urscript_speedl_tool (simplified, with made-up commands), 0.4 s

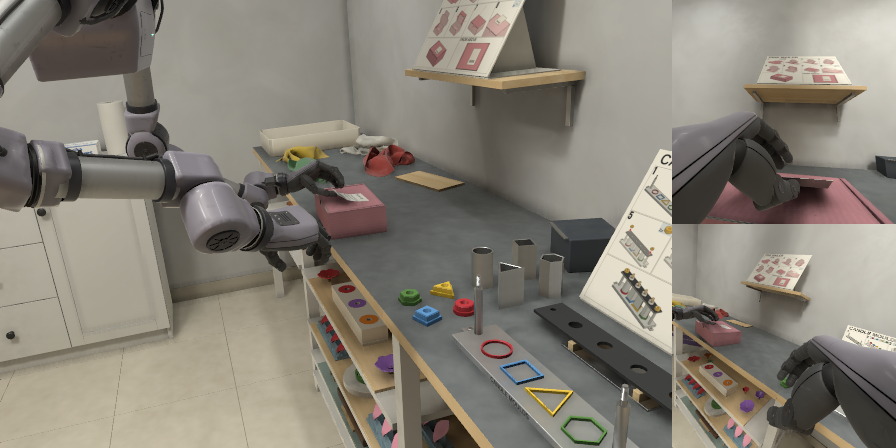R -98 345 850, 2 85 52, 78 -34 52, 36, tips 15 21 125, 23 72 125, 5 72 125, -13 73 122, -34 73 109. L -30 408 1472, 84 45 -30, -54 66 -52, 22, tips 15 -24 124, 22 -61 125, 5 -61 125, -12 -62 122, -31 -62 109. Base. Camera 1318, -3 33 94, 100 8 0

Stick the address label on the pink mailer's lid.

right: speedl(in_tool([0.000, 0.000, 0.000, 0.00, 0.00, 0.00]), a=5)
right: rq_move(160)
right: set_thumb([0.000, 0.000, 0.000])
right: set_index([0.000, 0.000, 0.000])
right: set_middle([0.000, 0.000, 0.000])
right: set_ring([0.000, 0.000, 0.000])
right: set_little([0.000, 0.000, 0.000])
left: speedl(in_tool([-0.011, 0.005, 0.006, -0.32, -0.21, 0.25]), a=5)
left: rq_move(207)
left: set_thumb([0.000, -0.011, 0.000])
left: set_index([0.000, 0.000, 0.000])
left: set_middle([0.000, 0.000, 0.000])
left: set_ring([0.000, 0.000, 0.000])
left: set_little([0.000, 0.000, 0.000])
set_base([0.000, 0.000, 0.000])
